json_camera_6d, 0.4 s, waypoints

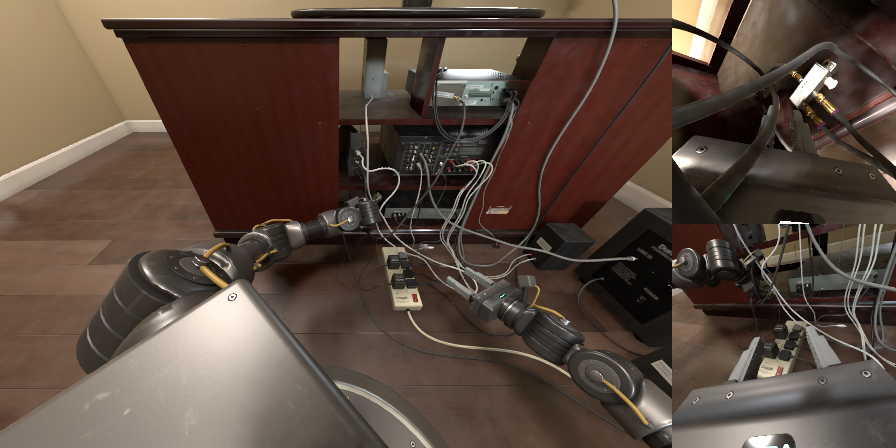R 344 147 619, -43 -39 81, 90 -29 33, 60. L 59 -45 910, -20 -4 98, 46 88 13, 20. Head 45 41. Camera 616, 0 -75 -66
{"right": {"position": [0.344, 0.147, 0.619], "rotation": [-0.109, -0.871, -0.479, 0.898, -0.293, 0.329], "gripper": 0.060}, "left": {"position": [0.059, -0.045, 0.910], "rotation": [0.864, -0.478, 0.157, 0.461, 0.877, 0.132], "gripper": 0.020}, "head": [0.780, 0.722]}

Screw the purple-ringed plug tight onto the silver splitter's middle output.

{"right": {"position": [0.344, 0.147, 0.619], "rotation": [-0.108, -0.871, -0.479, 0.898, -0.292, 0.328], "gripper": 0.060}, "left": {"position": [0.058, -0.013, 0.871], "rotation": [0.864, -0.478, 0.156, 0.461, 0.878, 0.132], "gripper": 0.020}, "head": [0.782, 0.721]}
